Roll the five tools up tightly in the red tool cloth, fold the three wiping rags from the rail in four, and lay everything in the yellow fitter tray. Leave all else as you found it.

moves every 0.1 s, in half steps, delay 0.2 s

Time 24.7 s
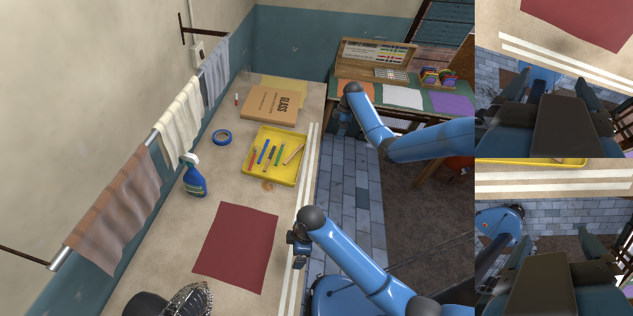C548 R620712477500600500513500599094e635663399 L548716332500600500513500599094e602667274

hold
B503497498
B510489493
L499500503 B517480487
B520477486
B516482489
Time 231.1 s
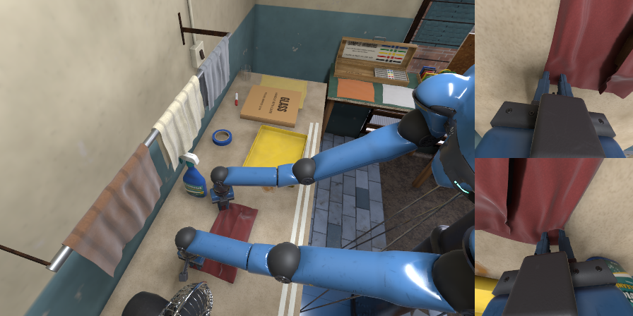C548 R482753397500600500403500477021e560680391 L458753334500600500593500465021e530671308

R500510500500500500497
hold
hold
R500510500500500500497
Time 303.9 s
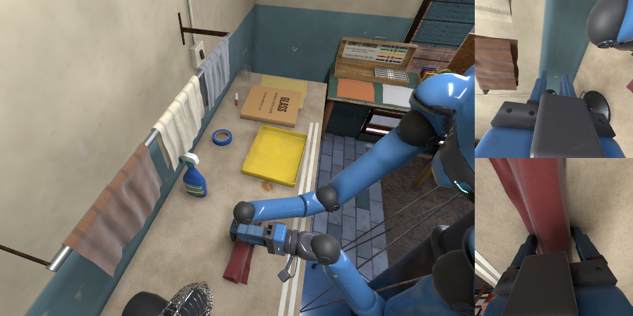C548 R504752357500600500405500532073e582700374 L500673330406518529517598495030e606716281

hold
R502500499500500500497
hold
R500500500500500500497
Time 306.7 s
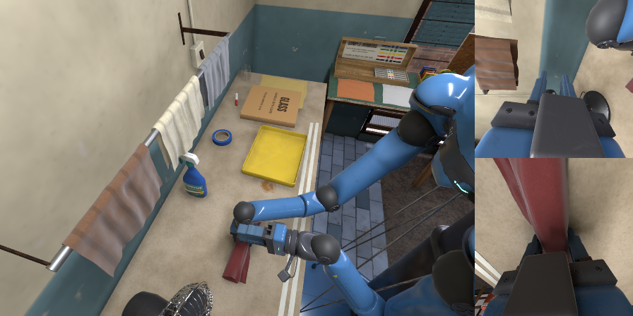C548 R504752357500600500405500532052e582700374 L500673330406518529517598495030e606716281

R503502501499500498497
R500500500
R500500500500500500497
hold
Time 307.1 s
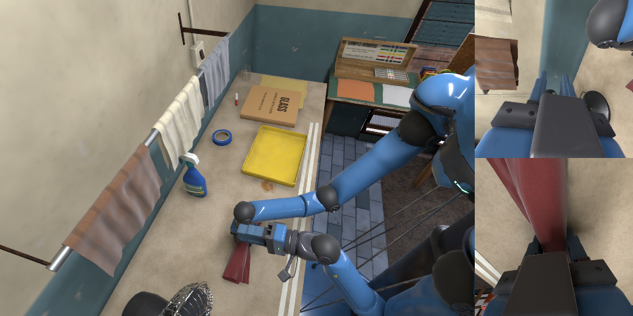C548 R504752357500600500405500532048e582700374 L500673330406518529517598495030e606716281

R500500500500500500497
hold
hold
hold
hold
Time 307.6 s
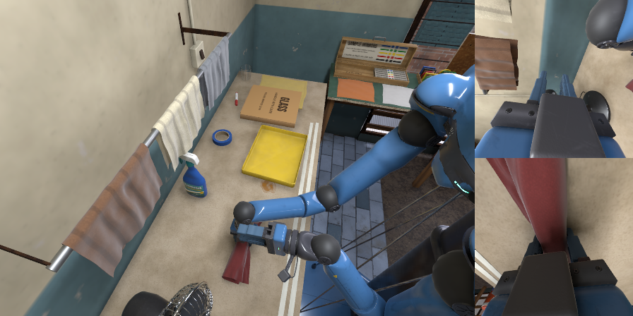C548 R504752357500600500405500532048e582700374 L500673330406518529517598495030e606716281

hold
hold
R500500500500500500497
hold
hold
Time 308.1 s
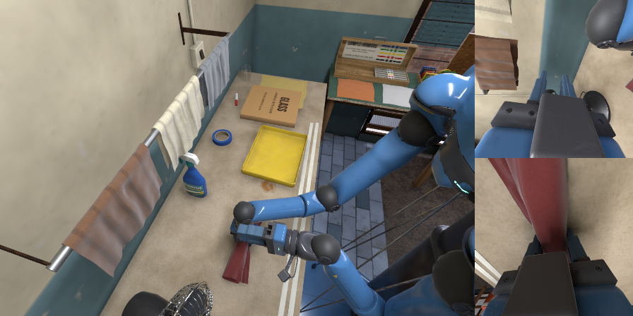C548 R504752357500600500405500532048e582700374 L500673330406518529517598495030e606716281

hold
hold
hold
hold
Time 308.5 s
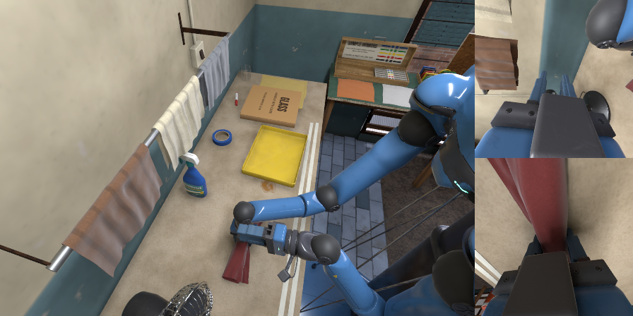C548 R504752357500600500405500532048e582700374 L500673330406518529517598495030e606716281

hold
hold
R500496500
R500490500
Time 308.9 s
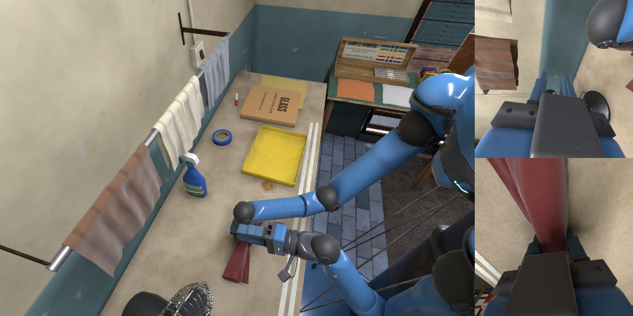C548 R504752357500600500405500532048e582700374 L500673330406518529517598495030e606716281

R500482500
R502476499
R500472500
R501472502
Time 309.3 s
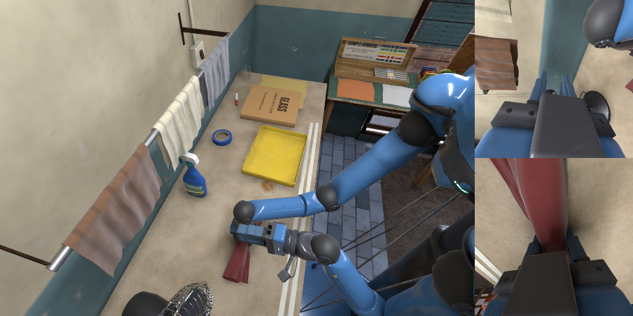C548 R504749357500600500405500532048e582700374 L500673330406518529517598495030e606716281

R503472509501500502497
R504472518501500504500
R507472527503502508500
R511472537503502508497
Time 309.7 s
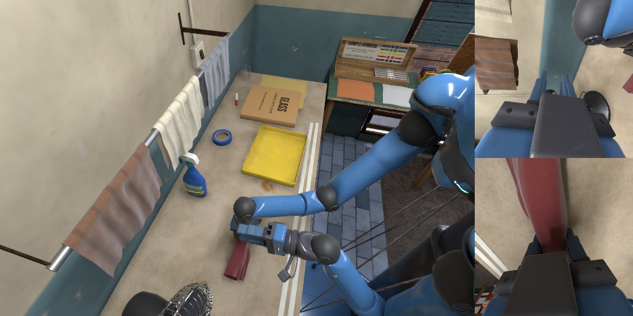C548 R504743358499600500405499532045e582700375 L500673330406518529517598495030e606716281

R509474539503500508500
R508478535503500508497
R505488520
R501498504501500502497
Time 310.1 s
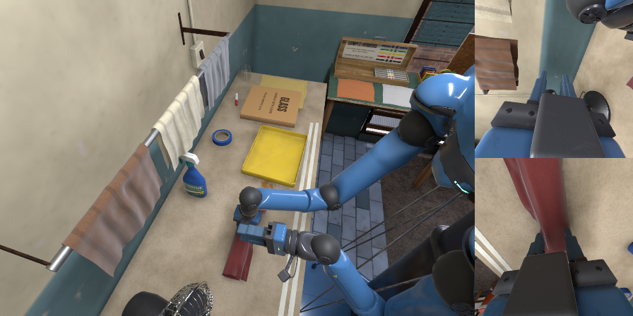C548 R506737366493600502406493532039e586703378 L500673330406518529517598495030e606716281

hold
R499498498500500500497
R500498500
R500500500500500500497
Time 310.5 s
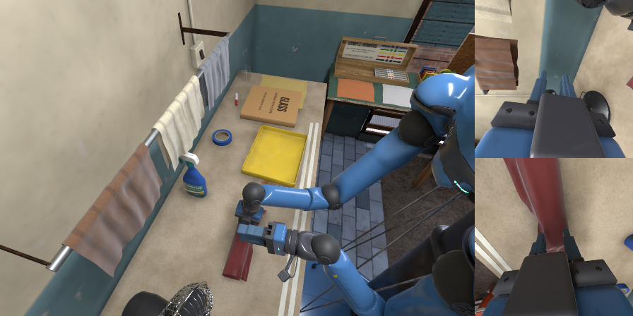C548 R507737367491600503406491532033e587703378 L500673330406518529517598495030e606716281

hold
R500500500500500500497
hold
R500500500500500500497
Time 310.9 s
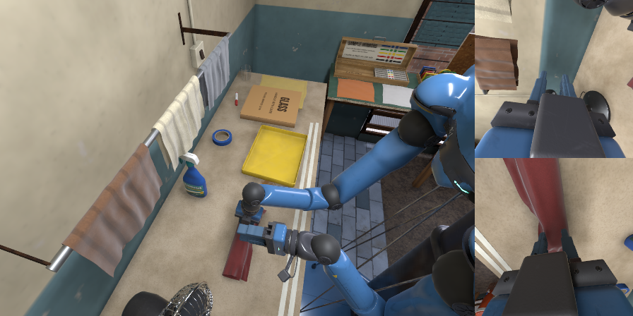C548 R507737367491600502406491532027e587703378 L500673330406518529517598495030e606716281

hold
R502498499500500500497
hold
R500500500
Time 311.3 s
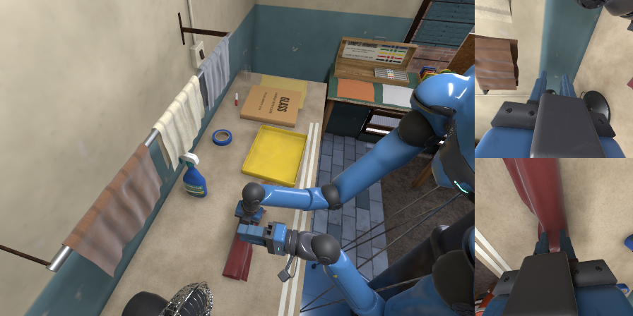C548 R507737367491600502406491532021e587703378 L500673330406518529517598495030e606716281

hold
hold
hold
hold
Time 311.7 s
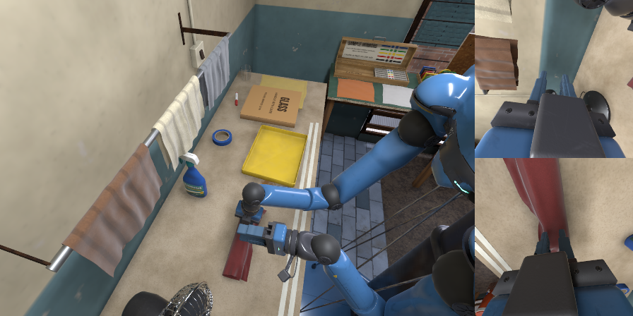C548 R507737367491600502406491532021e587703378 L500673330406518529517598495030e606716281

hold
hold
hold
hold
hold
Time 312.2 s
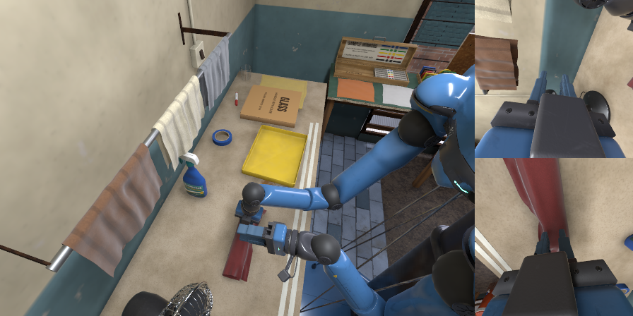C548 R507737367491600502406491532021e587703378 L500673330406518529517598495030e606716281

R501500504500500500507 L500506500499500496507
R503500508501500502516 L499514498497500492514
R506500511 L497526499495500487500
R507500514501500502524 L497538497494500483521
R507500521501500502500 L497548497494500477500
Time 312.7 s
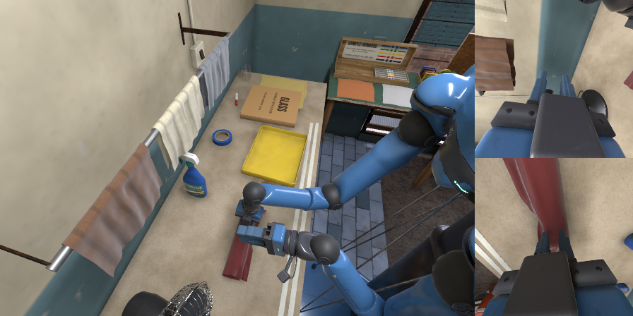C548 R507737369491600503406490532023e588704379 L499677330407524529523597493030e605716281

R509500525501498502516 L497554497493500473516
R511502526501498504500 L494560496491500469500
R511502526501500504508 L494566496489500468507
R512502528501500502500 L494566496488500466500
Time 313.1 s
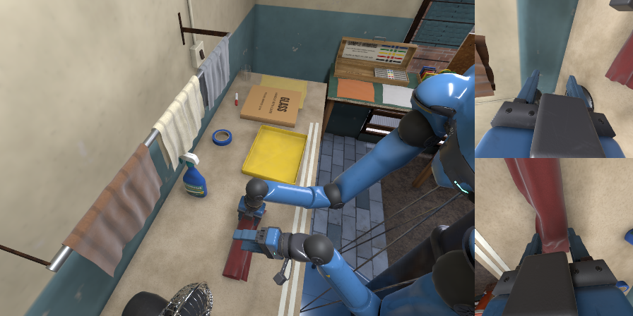C548 R509737374488599503406488531054e591706381 L498689329414544527542590487057e601716283

R509502526501498502508 L496566495490500465507
R509504525 L496562495491500467500
R509502525503500501505 L494560496491500469504
R510502522502500499500 L497558497489498470500
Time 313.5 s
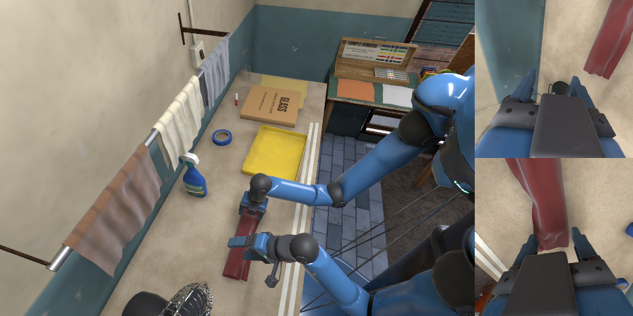C548 R511738380487599503406487531070e594707383 L497704328428566522563575481071e595715286

R510504522499498498505 L497554497489498470505
R508504523 L496554495491500467500
R508506523499500498505 L496556495491500467505
R508508523499500496500 L496556495491500467500
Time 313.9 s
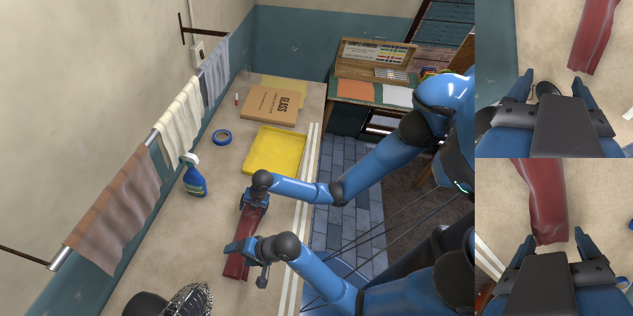C548 R513738385487599504405487530080e596708385 L496717327446582517579557476080e587714290

R508508523499498496504 L496556495491500467505
R507508521499498496500 L499554496489500468500
R507510519501500496505 L499552496489500470505
R505510513501500496500 L499548496493500473500
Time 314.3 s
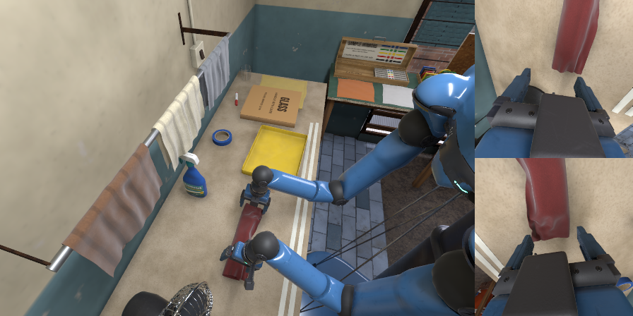C548 R515740390490599502405490529089e596708387 L495729326468594510590533473090e579712293

R503510509498500494500 L499544498493500475500
R502514506497500492500 L500544500492500477500
R503518503497500492500 L500542500492500477500
R503518503498500494500 L502536499493500481500
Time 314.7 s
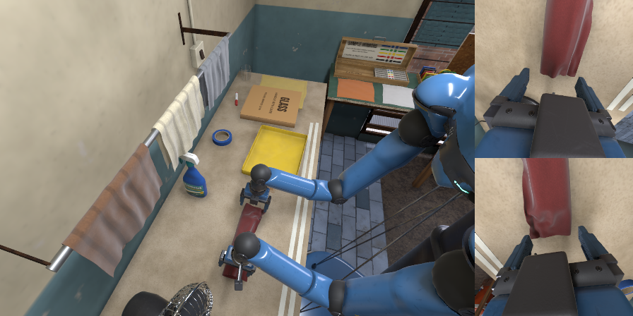C548 R516743392495600501405494529094e595708388 L495740326488599504595513471094e572709295

R501514502499500496500 L500526500496500489500
R500506500 L502512499500500494500
hold
L500498500
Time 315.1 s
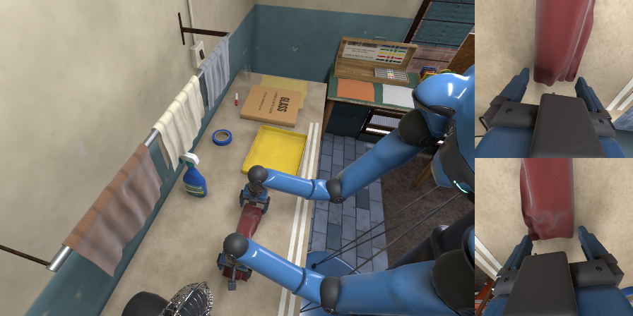C548 R516746392498600500404498529094e594708388 L495746326499600501596502471094e568707296

hold
hold
hold
hold
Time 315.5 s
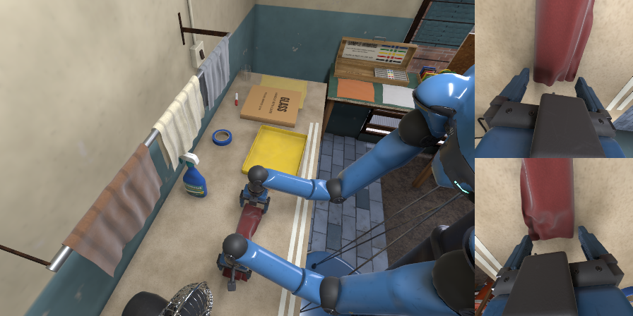C548 R516746392498600500404498529094e594708388 L495746326498600501596502471094e568707296

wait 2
R500506500499500498500 L500506500
R500514500 L500514500
R500520500499500498500 L500522500497500499500
R499524498501500497500 L498526501
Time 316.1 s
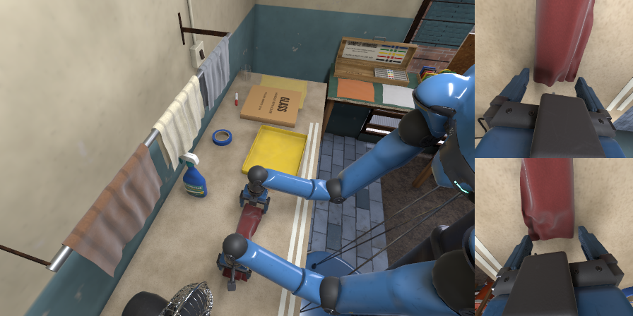C548 R516747392499600500404499529094e594707388 L495747326498600501596502471094e568707296

R499522498501500497500 L498522501
R499516498499500498488 L500516500499500498488
L498508501
R498500501500500500476 L496500501500500500476
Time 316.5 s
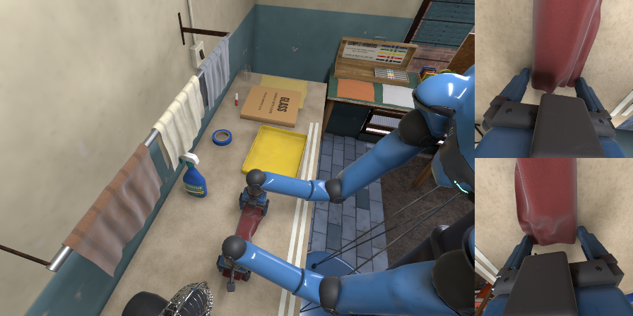C548 R516752392501600500404500529094e594707388 L495752326499600500596501471094e568707296

R497500499 L498500501
R497500499500500500468 L498500501500500500478
R497500499 L499500503
R498500501500500500490 L497500503501500502490
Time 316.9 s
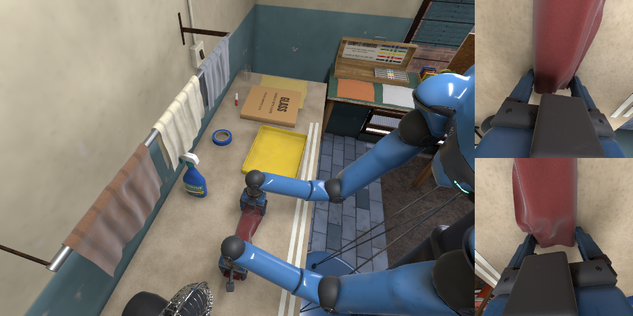C548 R515753392501600500404501529068e594707388 L494753326500600500596500471064e567707297

R498500501500500500490 L497500503501500502490
R497500499500500500490 L498500501500500500490
R497500499500500500490 L501500502500500500490
R497500499500500500490 L501500502500500500490
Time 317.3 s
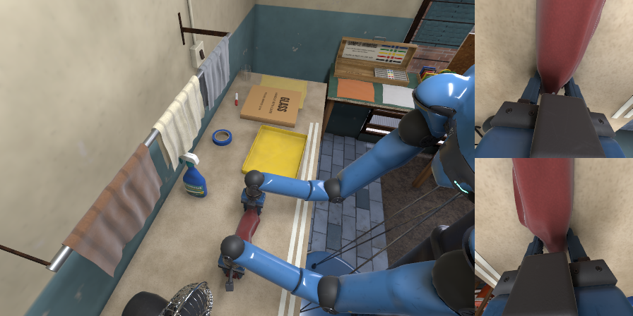C548 R515753392501600500404501529042e593707388 L494753327499600500596501471048e567707297

R497500499500500500490 L501500502
R499500498500500500490 L501500502500500500490
R499500498500500500490 L501500502500500500490
R499500496500500500490 L501500502500500500490
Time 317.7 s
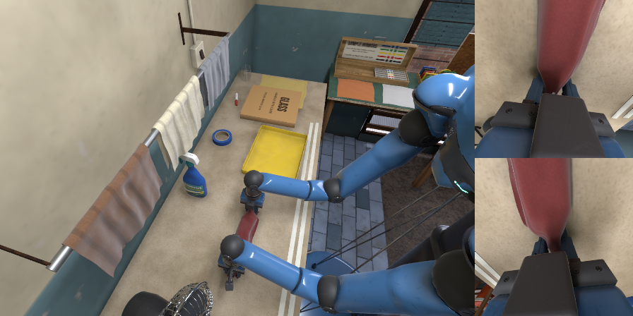C548 R514753392501600500404501529022e592707388 L494753327499600500596500471039e567707297

R499500496500500500491 L501500502500500500490
R499500498500500500494 L501500502500500500490
R500500500500500500495 L501500502500500500490
L500500500500500500491
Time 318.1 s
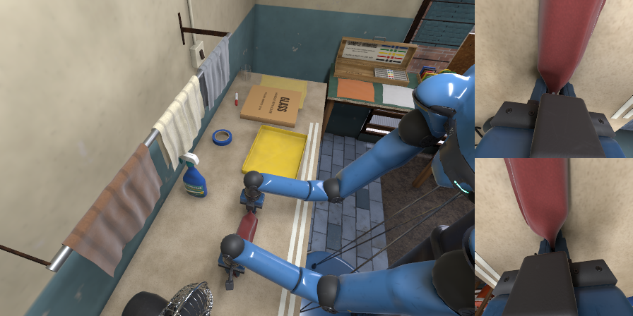C548 R514753391501600500404501529008e592706388 L494753328499600500596500471019e567706297

L500500500500500500493
L500500500500500500495
hold
hold
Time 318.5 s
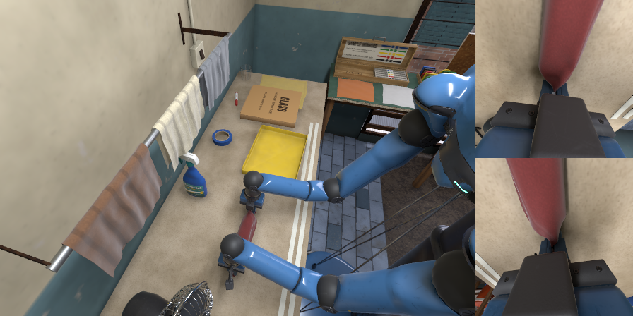C548 R514753391501600500404501529007e592706388 L494753328500600500596500471008e567706297

hold
hold
hold
R500498500
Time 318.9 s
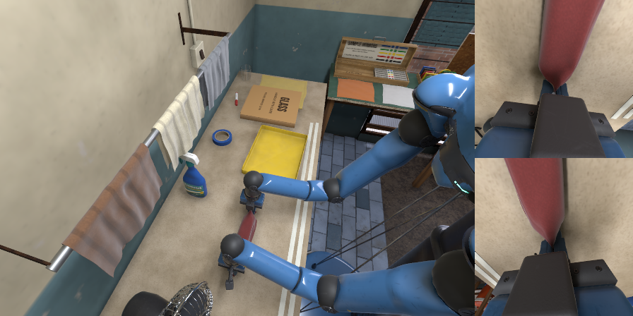C548 R514753391501600500404501529007e592706388 L494753328500600500596500471008e567706297

hold
hold
hold
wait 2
R500500500
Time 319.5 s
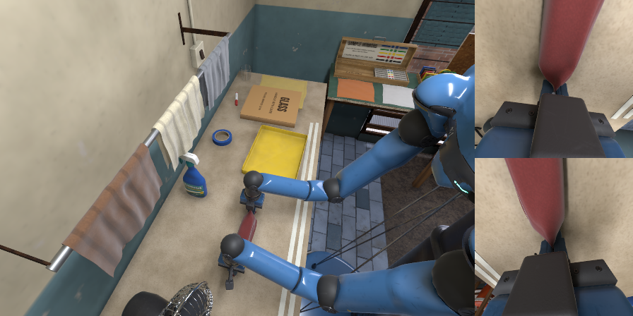C548 R514753391501600500404501529007e592706388 L494753328500600500596500471008e567706297

hold
L500498500
R500494500501500502500 L500494500501500502500
R500490500501500504500 L500490500
R500484500502500506500 L501484502501500504500
R500480500501500508500 L501478502502500506500
R502478499501500508500 L500476500503500508500
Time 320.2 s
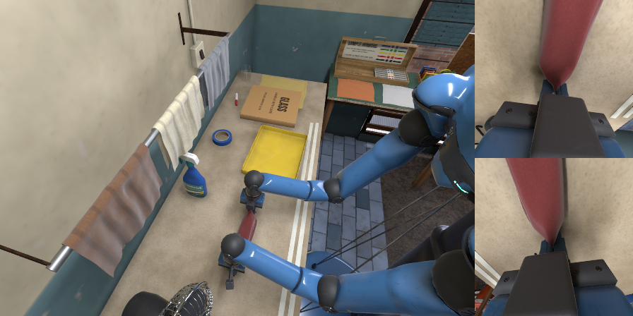C548 R514750391498600501404498529007e593707387 L494751328498600500596502471008e568707297

R500476500503500509500 L500474500503500509500
R498474501504500511500 L500474500503500509500
R500472500504500511500 L500474500504500511500
R500470500505500515500 L500470500505500515500
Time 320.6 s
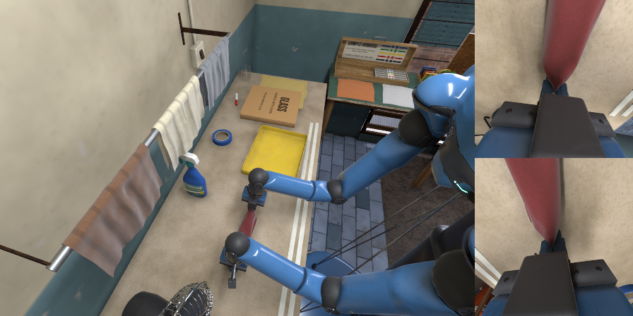C548 R513745391491600503405490529007e596708387 L494745328491600503595509471008e570708296

R498470501504500518500 L501468502504500518500
R500472500503500516500 L501470502504500518500
R500474500505500513500 L498476501505500513500
R500480500504500511500 L498482501503500509500
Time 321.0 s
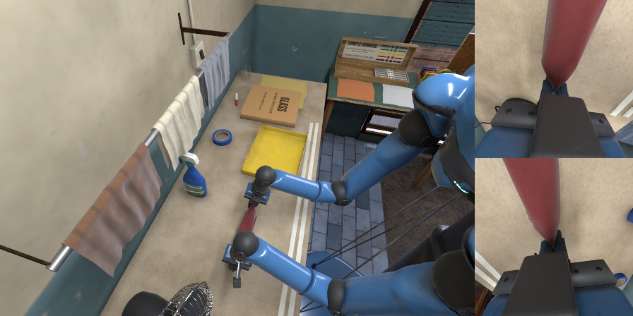C548 R513739391479598506407478529007e600710386 L494739328479598506593522471008e575710295

R500488500503500508500 L500488500503500508500
hold
R500498500 L500498500
hold
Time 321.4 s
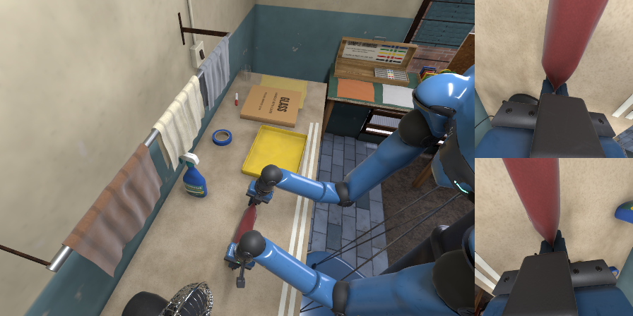C548 R513736391473596508408472528007e603711386 L493736328474596508592528472008e576711294

hold
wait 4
B500499500
B500498500
hold
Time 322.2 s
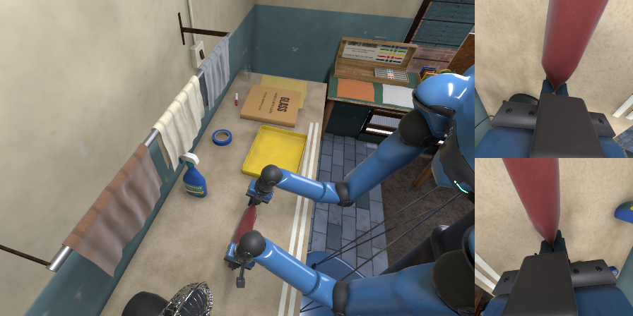C548 R513736391474596508408472528007e602711386 L493736328474596508592527472008e576711294

B500498500
B500497500
B500497500
B500497500
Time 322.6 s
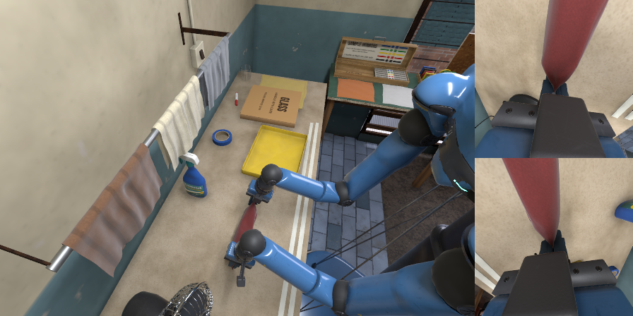C548 R513736392474596508408472528007e603711387 L494736329474596508592527472008e577711295

B500497500
B499496500
B499496500
B500496500
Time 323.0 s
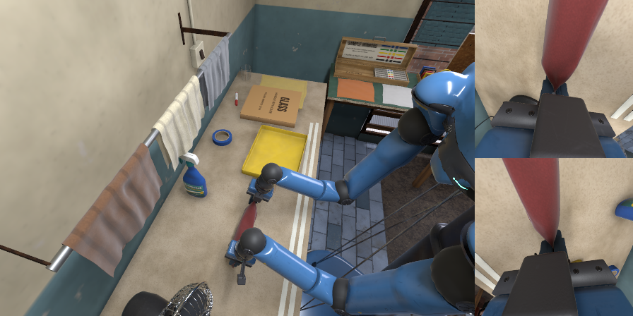C548 R514736394474596508408472528007e603711388 L494736331474596508592527472008e577711296

B500496500
B500495500
B500495500
B500495500
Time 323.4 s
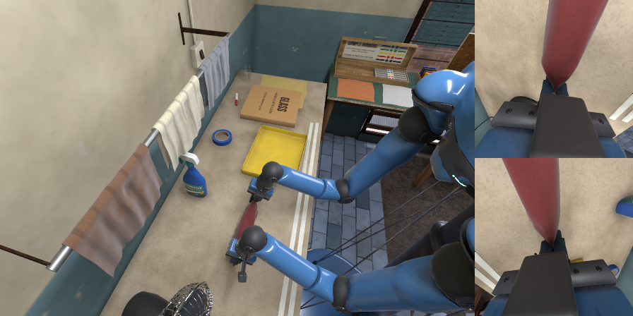C548 R515736395474596508408472528007e604711390 L495736333474596508592527472008e578711298

B500495500
B500495501
B499495501
B499494500
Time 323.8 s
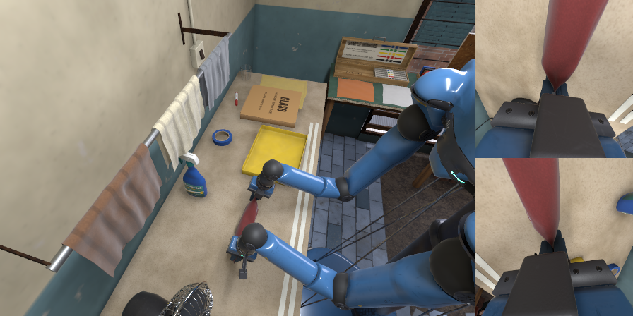C548 R515736398474596508408472528007e604711392 L495736335474596508592527472008e578711300

B500494500
B500495500
B500495500
B500495500
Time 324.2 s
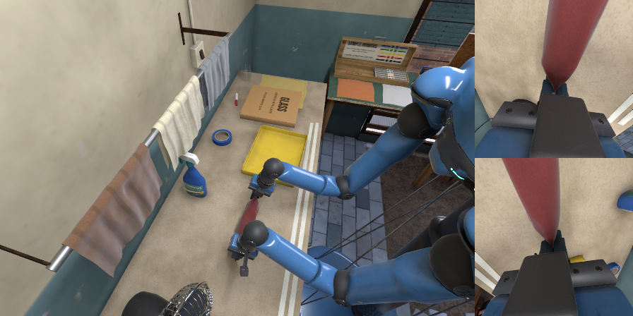C548 R516736400474596508408472528007e605711395 L496736337474596508592527472008e579711303

B500495500
B499495500
B500495500
B500495500
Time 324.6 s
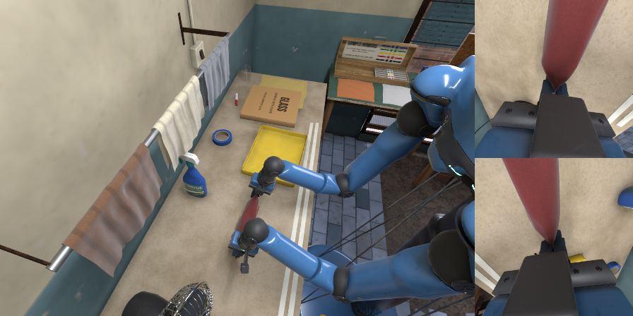C548 R517736402474596508408472528007e606711397 L497736339474596508592527472008e580711305

B500496500
B499496500
B500496500
B500496500
